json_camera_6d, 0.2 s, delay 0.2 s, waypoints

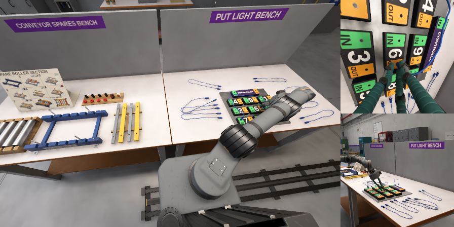R 722 -53 937, 5 15 99, -80 -59 13, 20. Base. Head -8 55. Camera 787, 0 -57 -82
{"arm": {"position": [0.722, -0.053, 0.937], "rotation": [-0.602, 0.794, -0.092, -0.797, -0.589, 0.132], "gripper": 0.020}, "base": [0.000, 0.000, 0.000], "head": [-0.139, 0.960]}

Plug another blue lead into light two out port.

{"arm": {"position": [0.722, -0.057, 0.931], "rotation": [-0.603, 0.791, -0.103, -0.796, -0.590, 0.134], "gripper": 0.029}, "base": [0.000, 0.000, 0.000], "head": [-0.142, 0.960]}
